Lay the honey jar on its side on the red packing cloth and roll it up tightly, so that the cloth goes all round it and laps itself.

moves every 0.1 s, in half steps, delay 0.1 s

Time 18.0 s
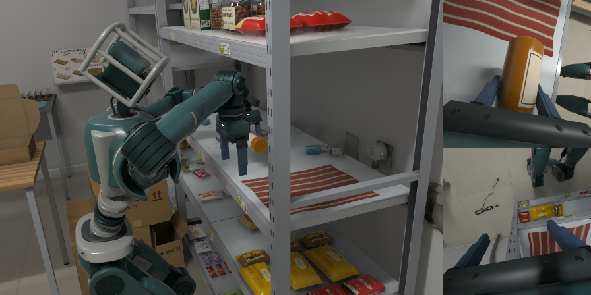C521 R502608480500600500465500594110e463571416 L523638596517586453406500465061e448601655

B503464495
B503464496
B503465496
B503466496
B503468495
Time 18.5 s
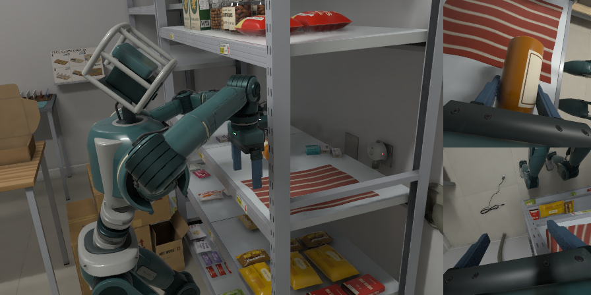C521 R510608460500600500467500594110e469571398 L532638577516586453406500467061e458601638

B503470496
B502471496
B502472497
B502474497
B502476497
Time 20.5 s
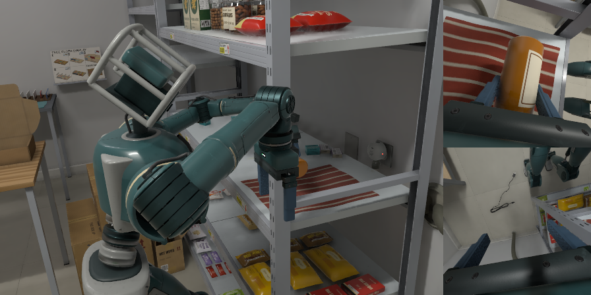C521 R521608428500600500470500595110e478571368 L547638543515586452405500470061e474601608

L509572491
L509580491500502500500
L506556495
L503536496
L501526497500500500522
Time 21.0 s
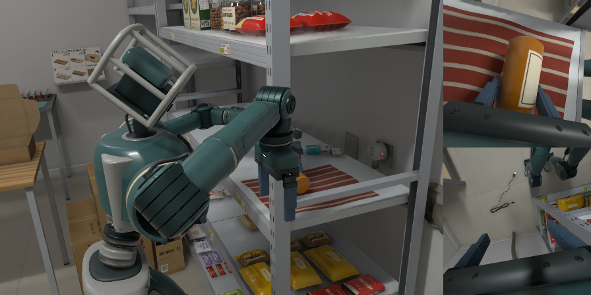C521 R521608428500600500470500595110e478571368 L549654541514587452404500471061e476609607

L500514500
hold
hold
hold
hold
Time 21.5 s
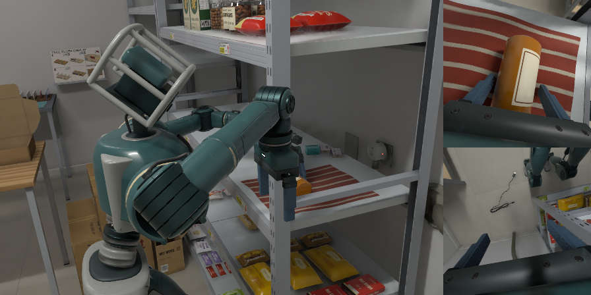C521 R521608428500600500470500595110e478571368 L549656541515586452404500471083e476610607

L500494500
L500454500
L496414497503500501460e504452495
L475414486513502504460
L449444474530502510460
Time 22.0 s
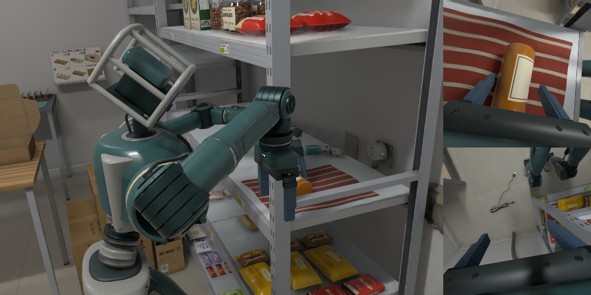C521 R521608428500600500470500595110e478571368 L549645541514587454404500471075e477602606

L429478467543500514464
L418504463548500514500
L423536468535500511500
L436556476519500506500
L460544487506500504500
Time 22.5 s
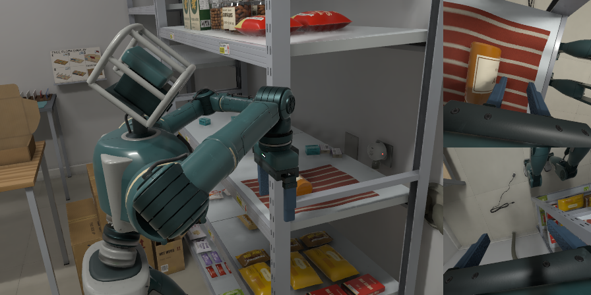C521 R521608427500600500470500595110e478571368 L530645533505599485404501471034e481593601

L484518495501500502500
hold
hold
L500536500e501510502
L499568498e506524499
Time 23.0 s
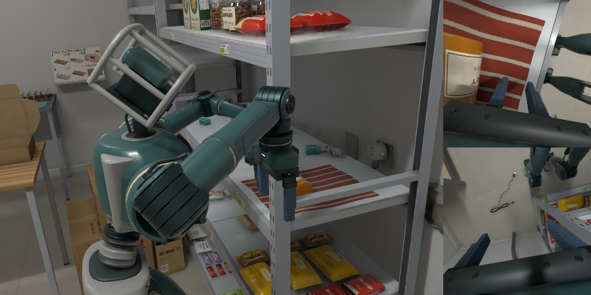C521 R521608428500600500470500595110e478571368 L526649532504599487404500471034e481594602

L499564498
L500536500500500500466
L499520503
L499520503
hold
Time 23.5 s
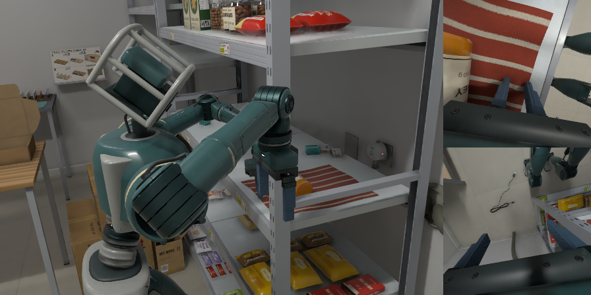C521 R521608427501600500470500595110e478571368 L526658531505599486404501472019e481597602

hold
hold
hold
hold
L499514503
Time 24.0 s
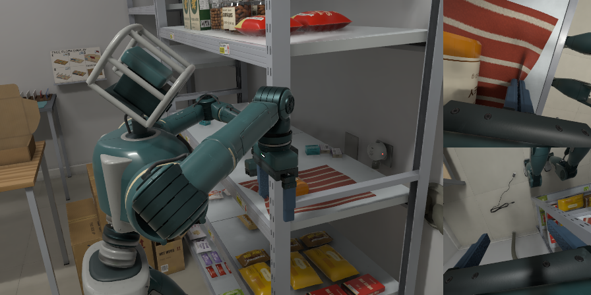C521 R521608428501600500470500595110e478571368 L526658531505599486404501472002e481597602

L510484506
L522450509
L539426511
L549428513
L561444518
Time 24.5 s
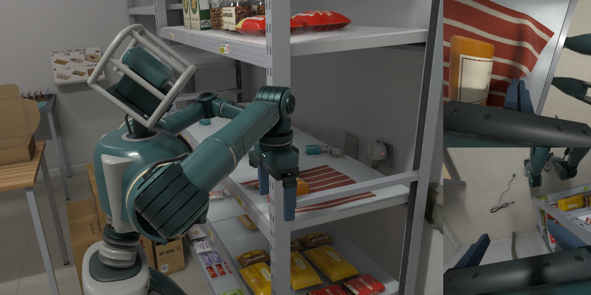C521 R521608428500600500470500595110e478571368 L532648534504599487404500471002e483593600

L567458522501500497500e516480478
L567476522503500492500
L564490519503500489500
L564500519503500487500
L566502520504500487500
